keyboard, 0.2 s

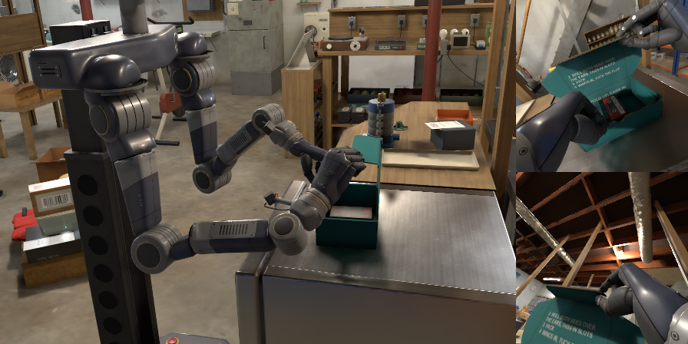R 199 385 1053, 75 7 65, 13 -99 -4, 0, tips 15 43 123, 17 55 124, 7 45 63, -10 43 56, -22 42 51. L 136 510 1188, 11 92 -39, -94 22 25, 0, tips 10 -42 123, 18 -46 124, 6 -45 63, -11 -43 56, -22 -41 51. Base. Camera 1438, -2 36 93, 100 5 0

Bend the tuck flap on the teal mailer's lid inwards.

R> f3 i1 j4 thumb -1 -29 16 index -6 33 19 L> d2 f1 s1 thumb -3 24 14 index -6 -25 18 middle 0 1 5 ring 1 2 3 little 0 0 1
